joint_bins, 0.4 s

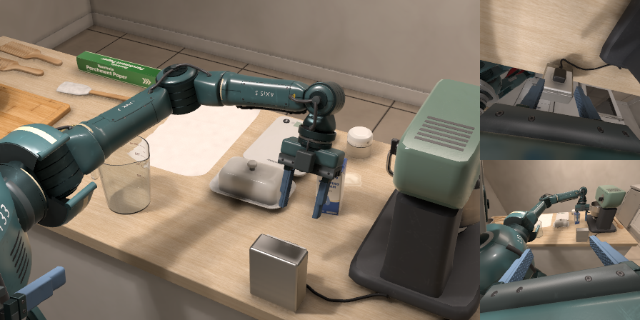R joints 70 30 -13 121 -62 84 -8, 295 -62 410, -10 94 -33, 98 15 13, 110. L joints 116 79 -108 77 -62 98 91, 419 479 158, 0 -41 -91, 100 1 -1, 58. Torso joints 413. Camera 808 -402 967, -41 70 -59, 87 50 -2

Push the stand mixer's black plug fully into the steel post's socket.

done
